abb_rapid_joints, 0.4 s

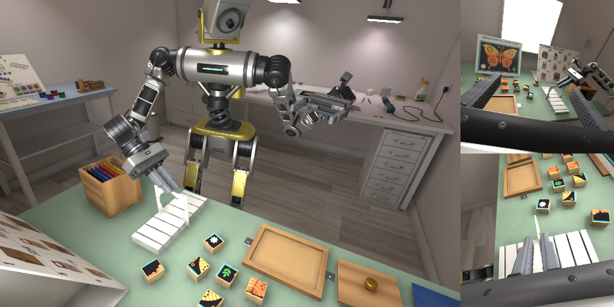R joints 34 14 -30 94 -117 78 -40, 488 12 118, 16 75 -64, 98 -21 0, 13. L joints -31 16 75 139 -61 74 -42, 261 350 300, 86 -51 -7, -51 -86 3, 110. Torso joints 398. Base. Camera 943 281 501, -86 -21 -47, -26 97 5
T_ROB_R: MoveAbsJ [34.2,14.0,-30.0,94.0,-116.6,77.7,-39.7], vmax, fine, tool0;
T_ROB_R: g_MoveTo 13.2;
T_ROB_L: MoveAbsJ [-31.2,15.7,75.1,139.0,-61.1,74.5,-41.7], vmax, fine, tool0;
T_ROB_L: g_MoveTo 110.0;
Set_torso [398.1];
Set_base [0.0,0.0,0.0];

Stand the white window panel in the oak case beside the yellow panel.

T_ROB_R: MoveAbsJ [34.4,13.4,-29.1,94.5,-117.0,79.0,-39.2], vmax, fine, tool0;
T_ROB_R: g_MoveTo 0.4;
Set_base [-0.1,0.1,0.0];
